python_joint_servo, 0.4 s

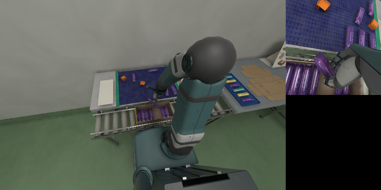R joints 0 14 139 21 30, 379 28 942, -42 30 -86, 76 -40 -51, 28, tips 16 23 124, 21 67 125, 4 66 125. Torso joints 670. Base. Head -7 56. Camera 10 164 1610, 56 -7 -83, -12 -99 0
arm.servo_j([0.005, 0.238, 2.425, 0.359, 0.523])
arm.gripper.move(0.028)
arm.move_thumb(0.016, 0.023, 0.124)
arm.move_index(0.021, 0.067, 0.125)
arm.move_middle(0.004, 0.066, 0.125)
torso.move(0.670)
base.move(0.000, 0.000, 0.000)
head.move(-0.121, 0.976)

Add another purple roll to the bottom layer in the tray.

arm.servo_j([0.109, 0.297, 2.372, 0.709, 1.117])
arm.gripper.move(0.014)
arm.move_thumb(0.016, 0.039, 0.121)
arm.move_index(0.021, 0.058, 0.122)
arm.move_middle(0.004, 0.060, 0.123)
